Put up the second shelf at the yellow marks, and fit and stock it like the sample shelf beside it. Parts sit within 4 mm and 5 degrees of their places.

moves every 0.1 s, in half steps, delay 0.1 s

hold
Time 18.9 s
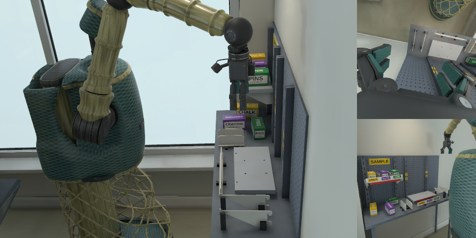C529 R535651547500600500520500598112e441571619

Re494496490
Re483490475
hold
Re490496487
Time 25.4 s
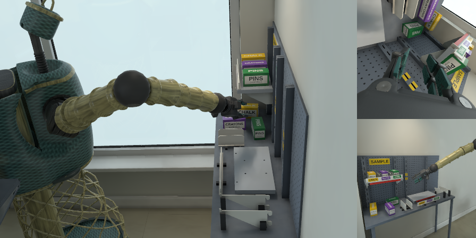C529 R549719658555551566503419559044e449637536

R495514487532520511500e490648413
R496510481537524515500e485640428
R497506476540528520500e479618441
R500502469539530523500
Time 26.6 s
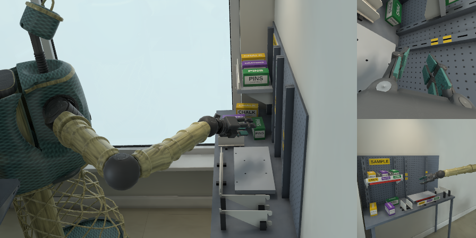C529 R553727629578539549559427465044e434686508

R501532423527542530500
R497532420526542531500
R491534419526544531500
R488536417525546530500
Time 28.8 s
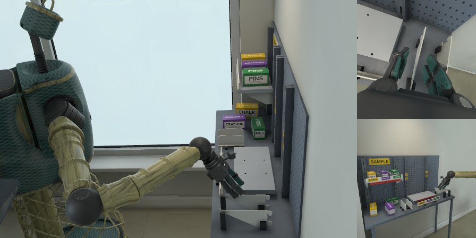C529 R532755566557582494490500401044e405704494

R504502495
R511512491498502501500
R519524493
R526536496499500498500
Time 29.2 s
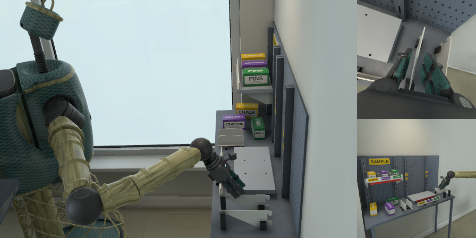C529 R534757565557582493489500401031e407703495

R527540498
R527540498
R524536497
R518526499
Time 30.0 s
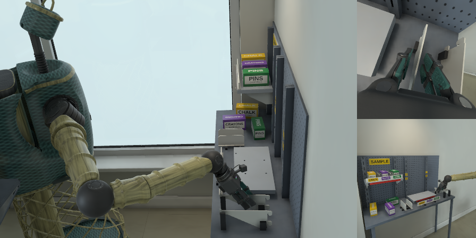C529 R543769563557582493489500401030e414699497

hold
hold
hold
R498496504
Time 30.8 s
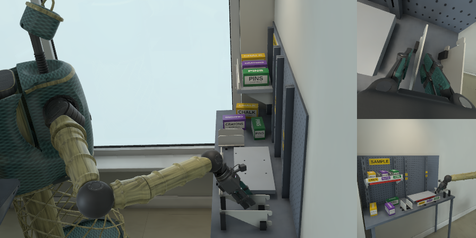C529 R542768564557582493489500401030e414699497

R499500503500500500470
hold
hold
hold
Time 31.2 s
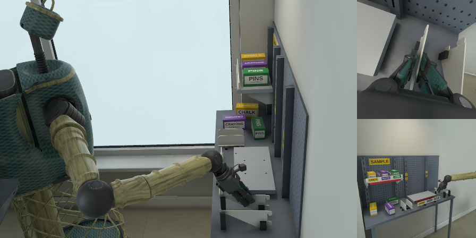C529 R542768564557582493489500401003e414699497

hold
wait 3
R500490500
R501478502
R499456503
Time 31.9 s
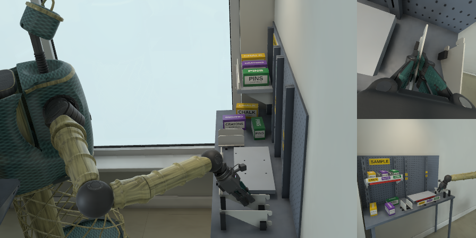C529 R542767564557582494489500401003e414699497

R500442507
R501436525
R505440548
R508446577
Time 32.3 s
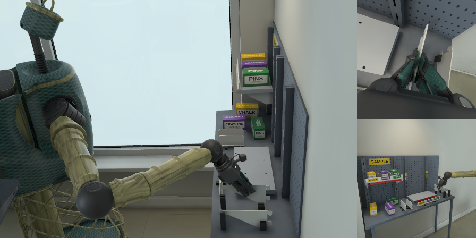C529 R543755568557582494489500401003e416698498

R511450596
R512454607
R512454609
R511456608
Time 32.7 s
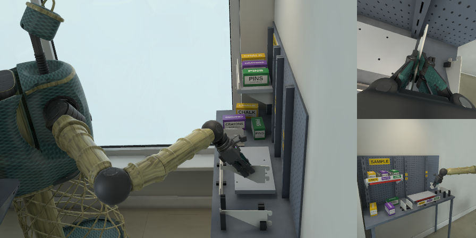C529 R546745589557582493489500401003e432686506

R511456608e565458547
R513458604
R515460603
R517458599
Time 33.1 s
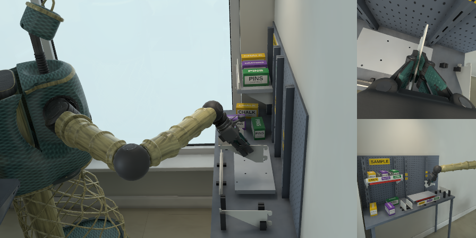C529 R549736612557582493489499401003e447675518

R515460596
R517460595
R518462592
R520458595
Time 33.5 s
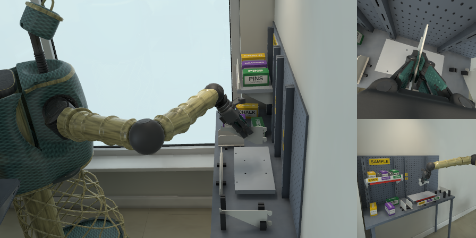C529 R552727633557582493489500401003e460665533

R521456594e550466575
R529456588
R536458576
R542462566
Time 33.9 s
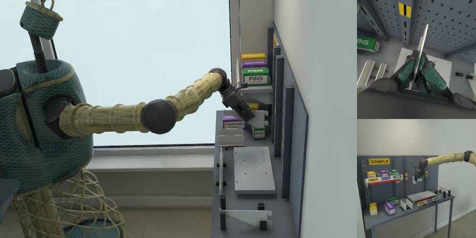C529 R559719652557582493489499401003e470657550

R539464561
R527470549
R517478532
R505490513
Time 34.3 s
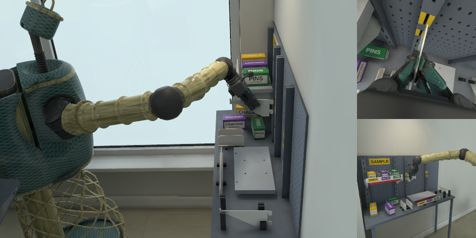C529 R565713662557582493489499401003e474653561

R501496502
hold
hold
hold
hold
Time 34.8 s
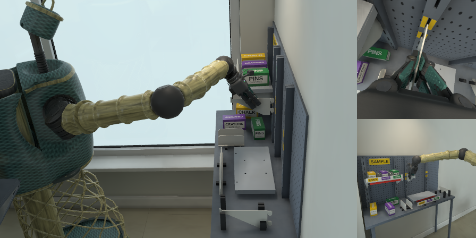C529 R565713662557582494489500401003e474653561

hold
hold
hold
R499498498
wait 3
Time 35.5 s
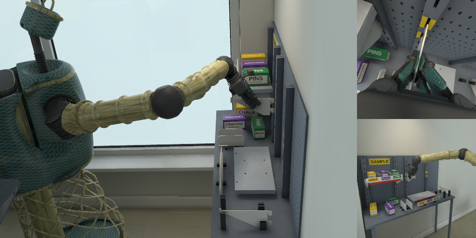C529 R566713662557582494489500401003e474653561

hold
R500498500
R502498496502498499500
R507498496
R508496498502498499500
R510496501
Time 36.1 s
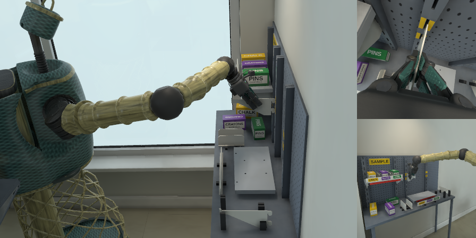C529 R567713661557582495490501400003e474654560

R510498501
R516498500
R520498498
R501500502500500500500 B500500500
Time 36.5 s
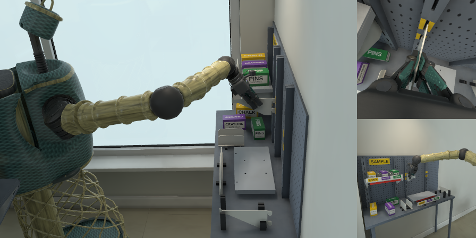C529 R568713661556582495490501400003e474654560

R498500501501500497500
hold
R497496499
hold
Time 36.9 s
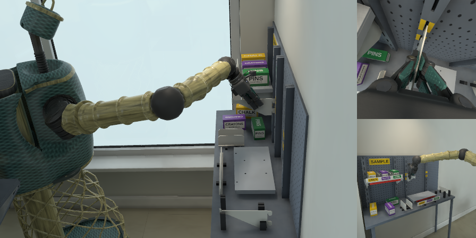C529 R568713661557582496490501400003e474654560

hold
R497496499499500498500
R494494501
R489494502
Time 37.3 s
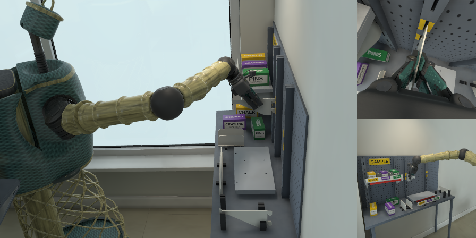C529 R567713661558581495490501400003e474653560

R488498503
R489498502
R492498502
hold
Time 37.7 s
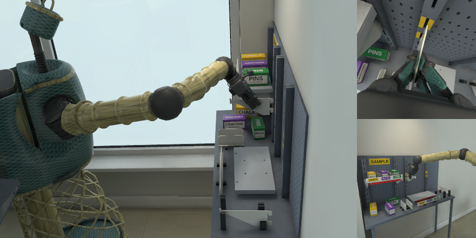C529 R565712661558581495490501400003e474653559

hold
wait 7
R501496502
R505496501
R508496502
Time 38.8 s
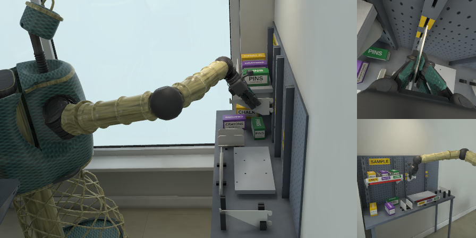C529 R565712661558581495490501400003e474653559

R508496502499500503500
R508496502
R508496502
R509498499
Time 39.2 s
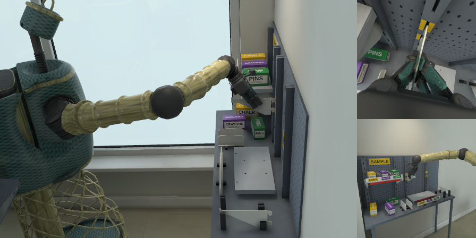C529 R568712662557582495490501400003e474653561

R509498499
R509498499
R510496501
R510496501
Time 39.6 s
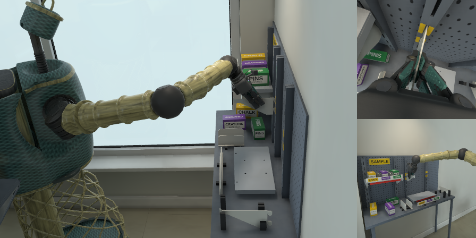C529 R570712661557582495490501400003e475653562

R509498499
R504500500
R503504501
R501506502
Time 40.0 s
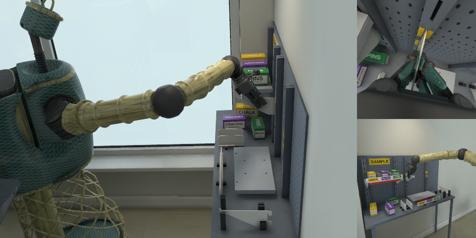C529 R572713661557582495490501400003e475653562

R498508501
R498510501
R500510500
R498508501
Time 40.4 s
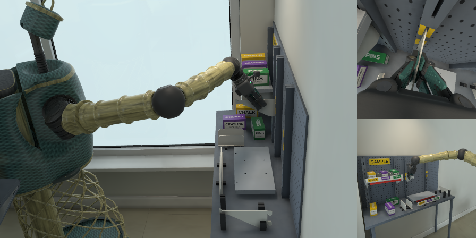C529 R572715661557582495490501400003e476654562

R498506501
R498504501
hold
R500502500500500500500
hold
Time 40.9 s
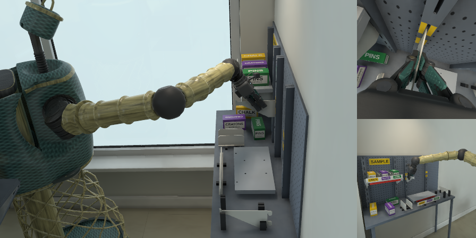C529 R572716661557582495490501400003e476654562

R498498501
hold
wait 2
R498500501500500500538
hold
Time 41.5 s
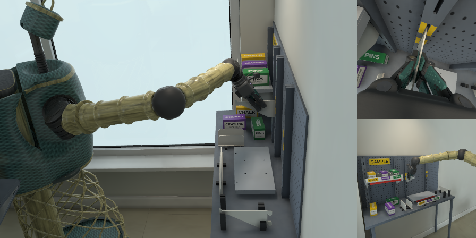C529 R572716661557582495490501400004e476654562

R500502500
hold
hold
hold
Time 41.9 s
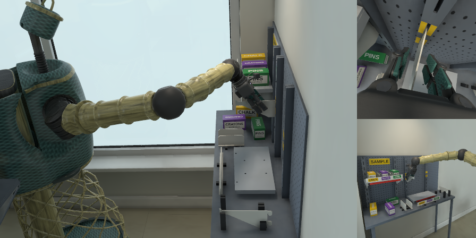C529 R572716661557582495490501400044e476655562

hold
R495488503
R490476503
R480454502
R473434502
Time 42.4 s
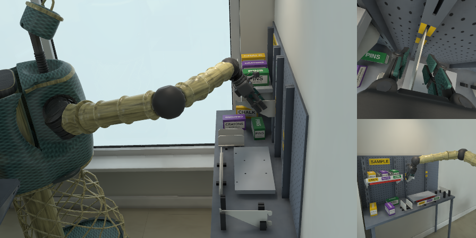C529 R571713661557582495490501400044e475653561

R467428492
R466442474
R466464443
R467486417
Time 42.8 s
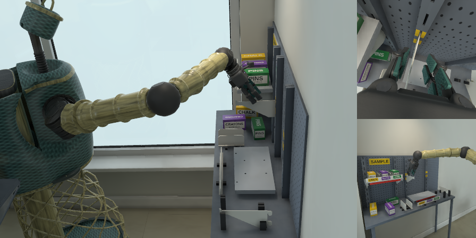C529 R564700657558582495491501400044e469649554

R467498401
R466500397
R467502398e447540415
R467502401e446548418
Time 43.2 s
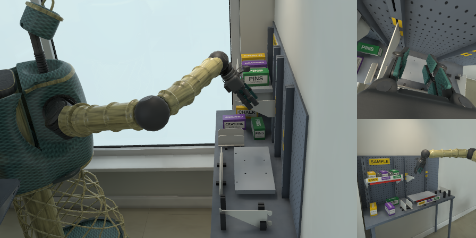C529 R557699636558582495491501400044e458656534

R468502400
R466502397
R466502399
R466502399498502501500
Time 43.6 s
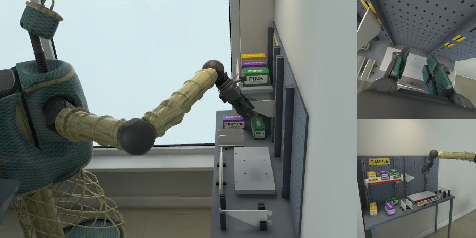C529 R550699614558582496491501400044e444667518

R467502398
R468502400
R469512405
R472524414
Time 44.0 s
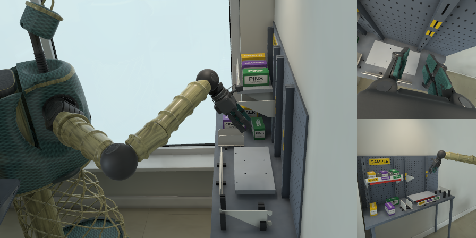C529 R543700592558582495490501401044e430681505

R477542426
R482560434
R483570440
R484572442
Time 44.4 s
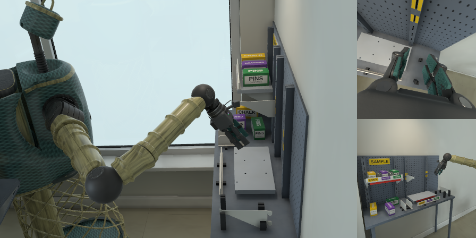C529 R538711576557582495490500401044e418695499

R482572443
R482574443
R482572443
R482572443
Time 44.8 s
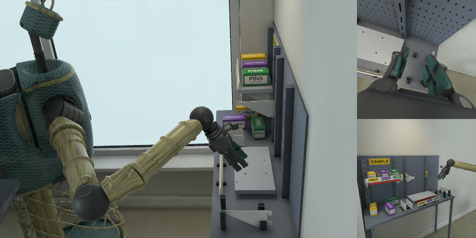C529 R535727563557582494490500401044e406706495

R482572443
R482572443
R482570443
R483566447
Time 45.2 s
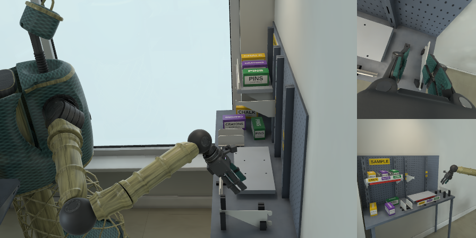C529 R531743550557582494490500401044e395716493

R486550462e465518495
R490532476
R494514490
hold
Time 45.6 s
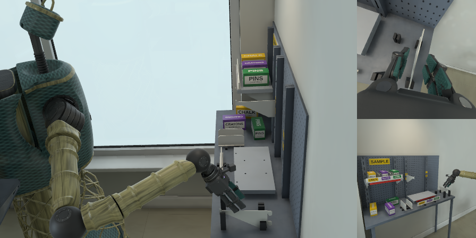C529 R529753542557582495490501401044e389719492

hold
hold
hold
hold
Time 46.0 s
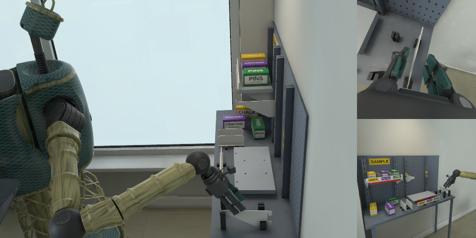C529 R529753542557582494490500401044e389718492

hold
hold
hold
hold
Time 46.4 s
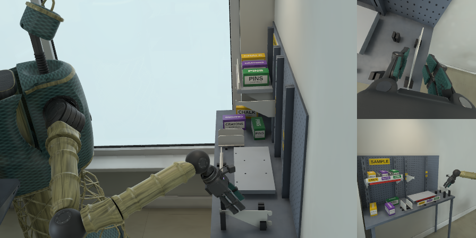C529 R529753542557582494490500401044e389718492

hold
hold
R502504499
R503506498
